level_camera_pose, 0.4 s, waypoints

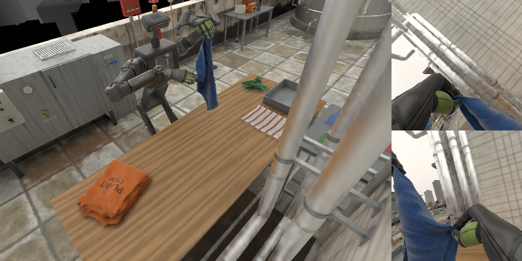R -25 653 1174, 89 40 22, 41 -46 -79, 0, tips 14 42 123, 16 58 126, 4 57 125, -13 50 122, -28 52 109. L 57 460 1263, 52 66 -54, -27 73 63, 0, tips 15 -40 125, 22 -53 126, 2 -47 126, -12 -46 121, -28 -49 109. Base. Camera 1113, -3 68 73, 100 4 0
R494663543589540522541454421000t500500500i500500500m500500500r500500500l500500500 L514615566552566446473573563000t500500500i500500500m500500500r500500500l500500500 B500500500

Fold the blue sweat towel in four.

R497665548586530540549469419000t505524488i503480492m500492497r500501500l500501500 L509610563554563445472576559000t504468484i498521491m502508495r500499500l500499500 B501500500
